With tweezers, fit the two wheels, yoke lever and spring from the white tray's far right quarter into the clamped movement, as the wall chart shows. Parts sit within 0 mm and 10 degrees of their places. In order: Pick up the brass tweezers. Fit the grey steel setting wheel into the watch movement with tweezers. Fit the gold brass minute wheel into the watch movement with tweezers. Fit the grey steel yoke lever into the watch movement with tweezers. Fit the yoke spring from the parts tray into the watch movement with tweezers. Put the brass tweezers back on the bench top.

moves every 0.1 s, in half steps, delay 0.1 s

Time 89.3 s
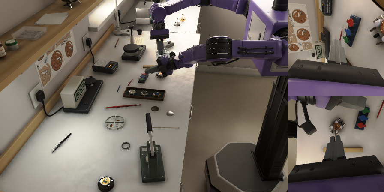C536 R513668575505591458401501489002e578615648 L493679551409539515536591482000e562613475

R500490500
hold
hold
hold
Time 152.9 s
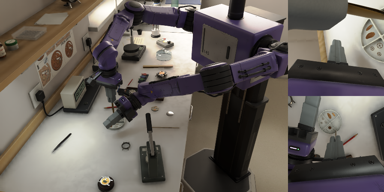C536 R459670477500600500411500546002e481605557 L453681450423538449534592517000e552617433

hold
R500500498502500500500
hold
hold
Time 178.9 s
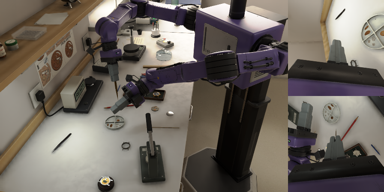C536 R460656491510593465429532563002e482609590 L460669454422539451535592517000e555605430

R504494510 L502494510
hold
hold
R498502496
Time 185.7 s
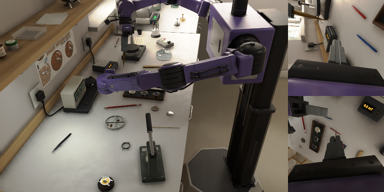C536 R466656564492593464467532589002e532609641 L453679544503538592495592462000e520628455

L504500498500502500500
hold
hold
hold
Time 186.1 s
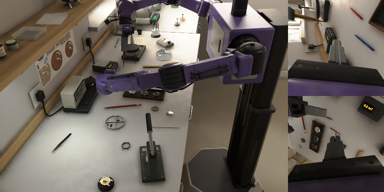C536 R466656564492593464467532589002e532609641 L453679543504538592494592462000e520628455

R501502480506488502509
R502506462512474502500
R504508444516464503509
R505508436518458503500
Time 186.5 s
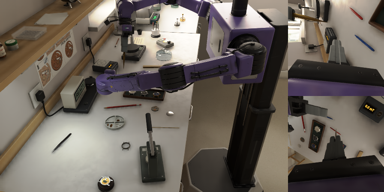C536 R466656562493594465463530588002e531608639 L453679543504538592494592462000e520628455

R505508432520458505500
R507508434520458505500
R507508434520458505500
R509510434518456505500
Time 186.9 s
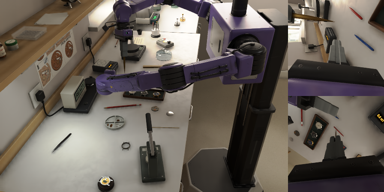C536 R467658551499597476442519579002e523604626 L453679543504538592494592462000e520628455

R509512432518456505500
R511512429518456505500
R511510429520458505500
R513512431520458505500
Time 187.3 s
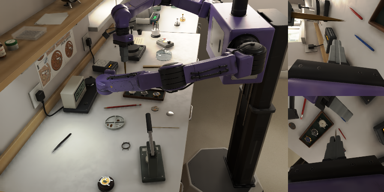C536 R468659542501599484426511567002e519602617 L453679543504538592494592462000e520628455

R511512431520458505500
R511514433518460503500
R508518442514466503500
R504524450510474502500
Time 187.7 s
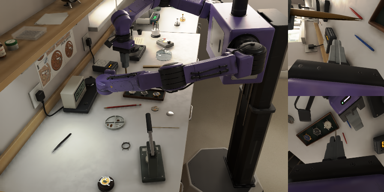C536 R470661530501600496412502547002e516600601 L453679543504538592494592462000e520628455

R500532462506484502500
R497536472
R495528482
hold
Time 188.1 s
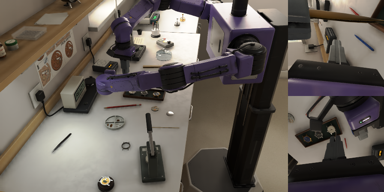C536 R470665525500600500408500539002e515601595 L453679543504538592494592462000e520628455

hold
hold
hold
hold
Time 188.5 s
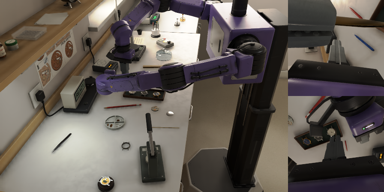C536 R470667523500600500408500539002e515603594 L453679543504538592494592462000e520628455

hold
R506508502
R510514502
R510514502
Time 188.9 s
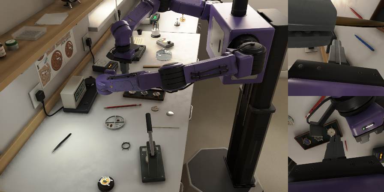C536 R470668523500600500408500539002e515603594 L453679543504538592494592462000e520628455

hold
hold
hold
hold
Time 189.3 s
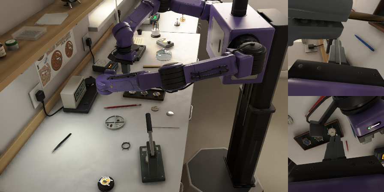C536 R471669524500600500408500539002e515603595 L453679543504538592494592462000e520628455

hold
hold
R500502500502500500500
R500504500502500498500
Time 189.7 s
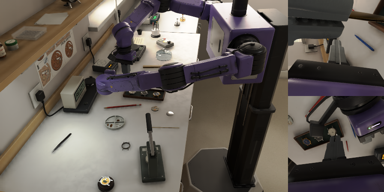C536 R471669524500600500408500539002e515603594 L453679543504538592494592462000e520628455

hold
hold
hold
hold
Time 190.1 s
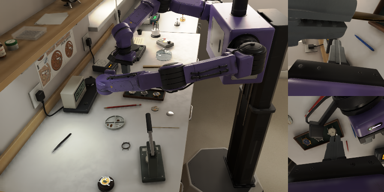C536 R471670524501600501408501539002e515604594 L453679543504538592494592462000e520628455

hold
hold
hold
R500500500
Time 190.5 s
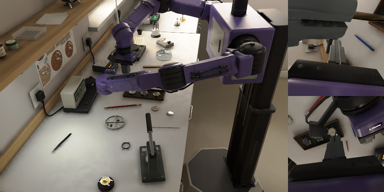C536 R471670524501600501408501539002e515604594 L453679543504538592494592462000e520628455

R500502500
hold
hold
hold
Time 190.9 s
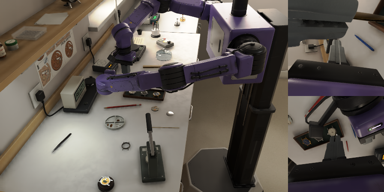C536 R471670524501600501408501539002e515604594 L453679543504538592494592462000e520628455

hold
hold
hold
hold
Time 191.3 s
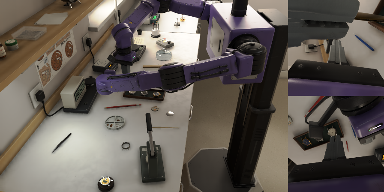C536 R471670524501600501408501539002e515604594 L453679543504538592494592462000e520628455

hold
R500502500
hold
hold
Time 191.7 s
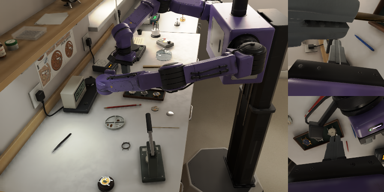C536 R471670524501600501408501539002e515604594 L453679543504538592494592462000e520628455

hold
hold
hold
hold
